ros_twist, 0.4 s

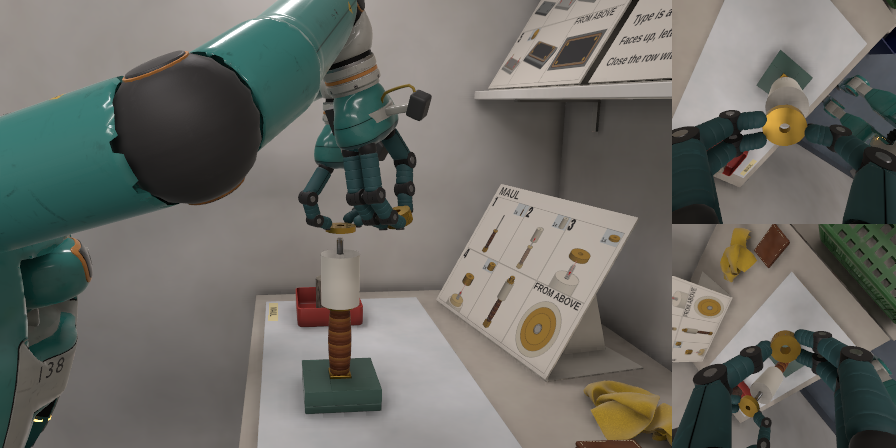R 554 -64 1125, 35 12 -93, -61 -72 -32, 21, tips 0 -20 145, 12 18 146, -12 18 146. L 509 108 1070, -2 0 -100, -83 -56 2, 35, tips 0 28 130, 12 -24 131, -12 -24 131. Base. Camera 414 -742 1247, 10 98 -20, 99 -10 0

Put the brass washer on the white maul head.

right_twist: {linear: {x: 0.000, y: 0.000, z: 0.000}, angular: {x: 0.00, y: 0.00, z: 0.00}}
right_gripper: {position: 0.006}
right_thumb: {thumb_x: 0.000, thumb_y: 0.000, thumb_z: 0.000}
right_index: {index_x: 0.000, index_y: 0.000, index_z: 0.000}
right_middle: {middle_x: 0.000, middle_y: 0.000, middle_z: 0.000}
left_twist: {linear: {x: -0.004, y: -0.012, z: -0.022}, angular: {x: 0.00, y: 0.02, z: 0.00}}
left_gripper: {position: 0.021}
left_thumb: {thumb_x: 0.000, thumb_y: 0.000, thumb_z: 0.000}
left_index: {index_x: 0.000, index_y: 0.000, index_z: 0.000}
left_middle: {middle_x: 0.000, middle_y: 0.000, middle_z: 0.000}
cmd_vel: {linear: {x: 0.000, y: 0.000}, angular: {z: 0.000}}
